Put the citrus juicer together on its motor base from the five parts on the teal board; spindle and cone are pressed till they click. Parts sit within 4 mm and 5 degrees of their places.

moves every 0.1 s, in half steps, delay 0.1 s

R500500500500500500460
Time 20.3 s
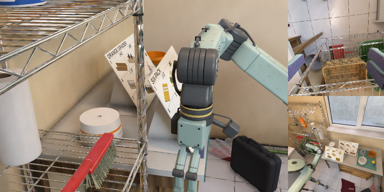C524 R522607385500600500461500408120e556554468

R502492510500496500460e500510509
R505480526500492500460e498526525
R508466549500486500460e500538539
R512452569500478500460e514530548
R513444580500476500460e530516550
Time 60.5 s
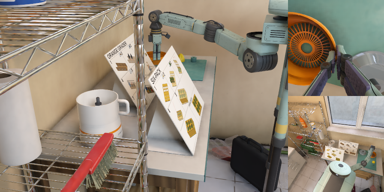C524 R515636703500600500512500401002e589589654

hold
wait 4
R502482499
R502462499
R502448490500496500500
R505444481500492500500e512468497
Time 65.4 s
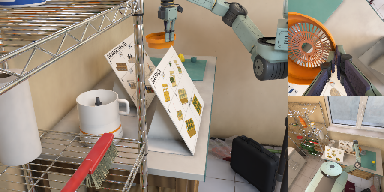C524 R526586615504600503552501415002e604562624

R469476400498480501500e455482476
R467478399500480500500e449482472
R464480398500480500500e447482469
R461482401498480501500e443482464
R463484400498480501500e445486463
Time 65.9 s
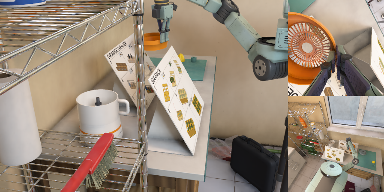C524 R517580587504600503567500426002e590557616

R465486400499480503500e445486459
R469488398499480503500e447488458
R471490399498482501500e448490455
R474490396498480501500e448490451
R476494395499480503500e449492448
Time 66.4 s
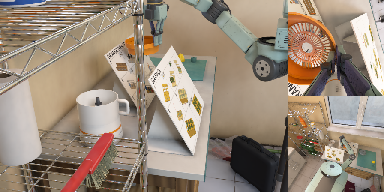C524 R509577559503600503580499440002e575553603

R475496397499482503500e450494445
R474498396499480503500e449494439
R474500396499480503500e450498435
R471504397499480503500e450502430
R463512400498480501500e451506428
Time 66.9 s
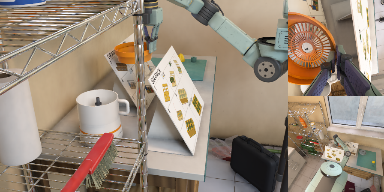C524 R502577531502600503590500455002e561553586

R458518403498480501500e451510423
R448526411499480503500e453518422
R440534417497480503500e456524419
R434540428497482503500e460528419
R429544433499482503500e464532413
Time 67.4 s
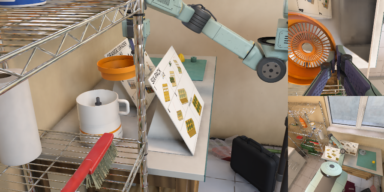C524 R488584508501600501596499473002e549558563

R429542437499482503500e468532407
R437540445499484503500e478530409
R455530461499488503500
R471516478499492503500
R485506491
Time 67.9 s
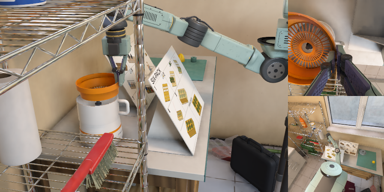C524 R474593494501600500599499486002e543565540

hold
hold
hold
hold
R500514500
R501528502
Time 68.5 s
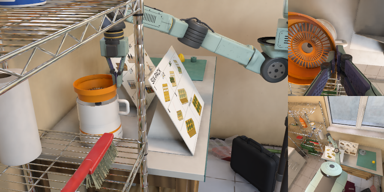C524 R473594494500600500599500486002e543565541

R499534503
R498534501
R500530500
R500526500
R500514500
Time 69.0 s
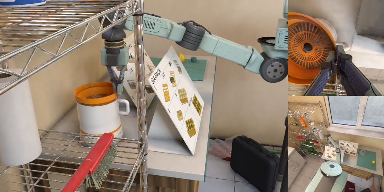C524 R473602494500600500599500486002e542569546

hold
hold
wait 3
R499500503
hold
hold
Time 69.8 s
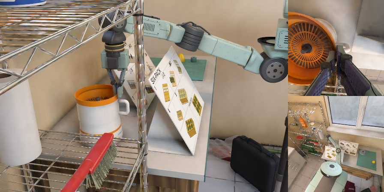C524 R473604494500600500599500486002e541570547

hold
R502500499500500500514
R500500500500500500511
hold
R500500500
hold
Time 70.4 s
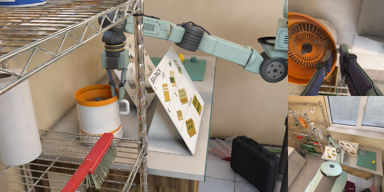C524 R473604494500600500599500486017e541570547

hold
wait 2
R500482500500500500540
R502464506500502500540e512478493
R510462522498508501540
R515472546498514501540
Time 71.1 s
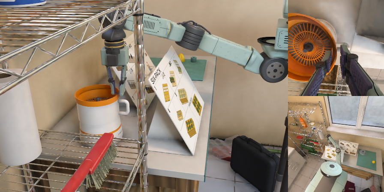C524 R473599495500600500599500485024e543566547

R525484577498522501540
R533492597497528499536e524486616
R537498606497530499500e535488620
R537502606496530500500e541494613
R536506607497532499500e548498606
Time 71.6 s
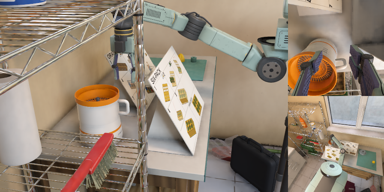C524 R481596518498600498593501462067e550563577

R536506607497532499500e550498596
R536506607498532501500e555500592
R536508607498532501500e561502585
R536510607497530499500e564504577
R536510607497530499500e566504572
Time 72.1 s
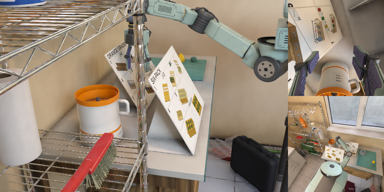C524 R491598548496600496577501436072e566563602

R537510604498532501500e568506566
R537510604498532501500e570508561
R537514606498530501500e572510556
R537514606498530501500e572510549
R539514605499532503500e574510544
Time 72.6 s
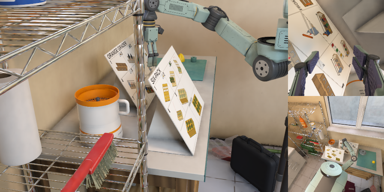C524 R501601576493600495556500417072e585566618

R539514605499532503500e574512540
R538516603499532503500e572512534
R538516603499532503500e569510529
R542518606499532503500e568514527
R541518604499530503500e564516522
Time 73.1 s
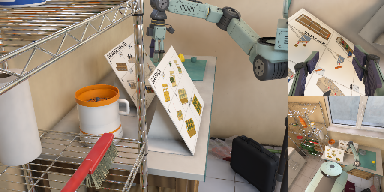C524 R511605605488599497528500404072e605569628

R541518604499530503500e560514518
R539518605502532504500e556512513
R538516603502532504500e550512511
R539518601502532504500e545514509
R541520604502532504500e544514507
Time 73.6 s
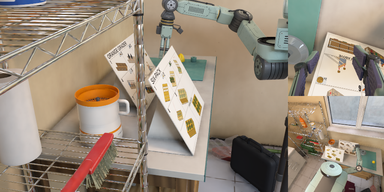C524 R522610634485599500499500400072e620573632

R541520604502532504500e537512506
R542518606502532504500e535512505
R542518606502532504500e526512504
R538520603502532504500e519510503
R538520603502532504500
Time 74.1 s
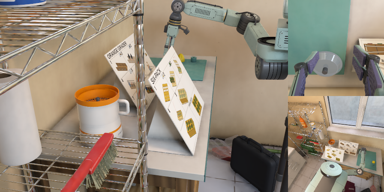C524 R533615662482598505469499405072e628577633

R538520601503532503500
R538518603503532503500e501508502
R539520605503532503500
R539520601503530503500
R538522601505530502500
